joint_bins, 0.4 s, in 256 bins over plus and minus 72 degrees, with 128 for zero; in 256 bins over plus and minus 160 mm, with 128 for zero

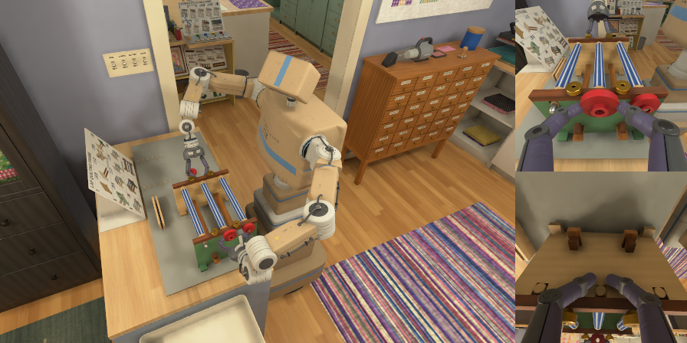R joints 108 21 -107 92 -47 22 -10, 431 -40 155, 0 50 -86, -100 -1 0, 12, tips 0 -15 146, 0 14 146. L joints 101 57 -109 61 -70 72 104, 425 334 201, 0 -89 -46, -100 -1 2, 45, tips 0 29 145, 0 -33 146. Torso joints 435. Base. Camera 629 929 1116, -32 -65 -69, -91 42 3

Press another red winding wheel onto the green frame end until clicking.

128 127 128 127 128 128 128 24 128 128 128 128 128 128 124 128 130 127 130 127 128 62 128 128 128 128 128 128 128 128 128 128
